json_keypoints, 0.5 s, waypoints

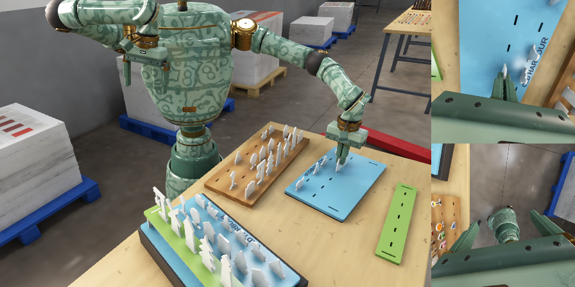R 438 -105 312, 2 -16 -99, -28 -95 15, 110. L 522 511 62, 0 0 -100, -72 -70 0, 3. Base. Camera 1323 88 627, -86 1 -52, 3 100 -3
{"right": {"points": [435.3, -85.8, 430.4, 456.5, -43.8, 302.3, 419.6, -166.9, 321.8]}, "left": {"points": [522.5, 510.8, 181.7, 514.2, 503.3, 61.7, 530.7, 519.4, 61.7]}, "base": [0.0, 0.0, 0.000]}

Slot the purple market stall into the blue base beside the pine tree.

{"right": {"points": [435.5, -86.0, 430.4, 456.6, -43.9, 302.3, 419.7, -167.0, 321.7]}, "left": {"points": [523.3, 510.5, 171.2, 516.2, 504.0, 51.2, 530.5, 518.0, 51.3]}, "base": [-0.2, 0.2, 0.000]}
